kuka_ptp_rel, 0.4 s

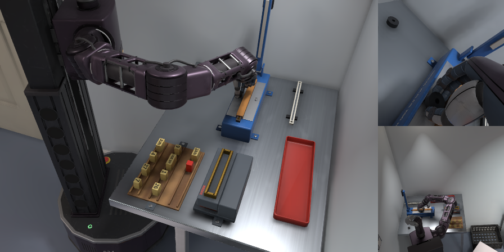R joints 106 46 -113 98 119 -45 -34, 503 -96 79, 0 0 -100, 29 96 0, 18, tips 14 25 104, 20 55 105, 5 55 105, -8 34 53, -17 33 47. Torso joints 563. Base. Camera 350 -996 778, 0 73 -68, 100 1 0

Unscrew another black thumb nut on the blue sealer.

PTP_REL {A1 -6.67, A2 -6.71, A3 8.35, A4 -15.08, A5 10.65, A6 -21.80, A7 -33.24}
GRIP(3.1)
SET_thumb({thumb_x -0.6, thumb_y -2.0, thumb_z 1.2})
SET_middle({middle_x -0.3, middle_y 1.6, middle_z 1.0})
SET_ring({ring_x 0.1, ring_y -0.2, ring_z -2.4})
SET_little({little_x -0.6, little_y 0.0, little_z -1.8})
